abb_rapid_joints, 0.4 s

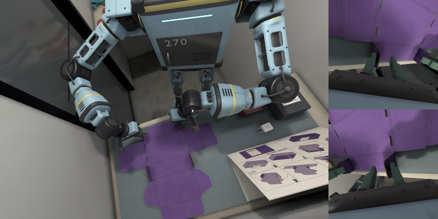R joints 75 52 -79 96 97 -74 20, 436 -232 74, -12 37 -92, 29 -87 -39, 36. L joints 70 17 -81 105 59 -75 104, 378 -62 75, 12 -37 -92, 30 -87 39, 36. Torso joints 512. Base. Camera 601 33 798, -37 -20 -91, -7 98 -19
T_ROB_R: MoveAbsJ [75.1,52.1,-79.2,95.7,96.7,-74.4,20.5], vmax, fine, tool0;
T_ROB_R: g_MoveTo 35.9;
T_ROB_L: MoveAbsJ [70.2,16.5,-80.8,105.1,58.8,-74.6,103.9], vmax, fine, tool0;
T_ROB_L: g_MoveTo 35.8;
Set_torso [512.2];
Set_base [0.0,0.0,0.0];

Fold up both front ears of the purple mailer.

T_ROB_R: MoveAbsJ [73.7,49.7,-81.1,96.3,96.1,-70.5,22.6], vmax, fine, tool0;
T_ROB_R: g_MoveTo 35.8;
T_ROB_L: MoveAbsJ [68.3,12.4,-81.5,98.8,55.8,-70.6,102.3], vmax, fine, tool0;
T_ROB_L: g_MoveTo 35.7;
Set_base [0.2,0.0,0.0];
